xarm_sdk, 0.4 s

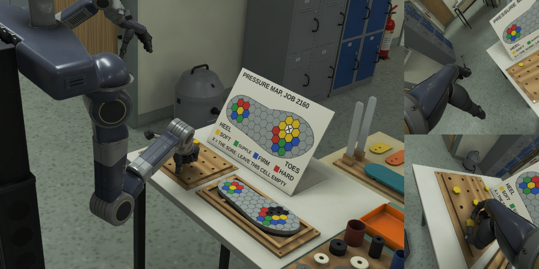R 433 -71 869, 0 0 -100, 77 64 0, 8, tips 18 30 107, 20 62 109, 7 44 68, -9 40 60, -21 40 55. L 473 251 1170, 0 0 -100, -100 0 0, 96, tips 15 12 123, 21 -106 124, 4 -106 125, -13 -107 122, -28 -104 102. Base. Camera -508 -1211 1846, 58 65 -49, 76 -64 6
right.set_servo_cartesian([432.6, -71.0, 869.4, -179.9, -0.2, 129.6])
right.set_gripper_position(70)
right.move_thumb(18.2, 29.9, 106.8)
right.move_index(20.3, 61.7, 108.5)
right.move_middle(6.7, 43.9, 68.2)
right.move_ring(-9.5, 40.1, 60.5)
right.move_little(-20.5, 39.6, 54.9)
left.set_servo_cartesian([472.8, 250.8, 1170.3, 179.9, -0.1, -90.0])
left.set_gripper_position(850)
left.move_thumb(15.1, 12.0, 123.1)
left.move_index(21.1, -105.7, 124.2)
left.move_middle(4.0, -106.2, 125.3)
left.move_ring(-12.5, -106.9, 121.5)
left.move_little(-28.1, -104.4, 102.2)
base.move(0.0, 0.0, 0.0)

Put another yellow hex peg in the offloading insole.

right.set_servo_cartesian([432.5, -70.7, 883.0, -179.9, -0.2, 129.6])
right.set_gripper_position(0)
right.move_thumb(18.6, 40.4, 101.4)
right.move_index(20.6, 48.2, 101.4)
right.move_middle(6.7, 43.9, 64.7)
right.move_ring(-9.4, 41.1, 57.0)
right.move_little(-20.6, 39.6, 52.5)
left.set_servo_cartesian([472.8, 250.9, 1170.3, 179.9, 0.0, -90.0])
base.move(0.0, -0.1, 0.0)
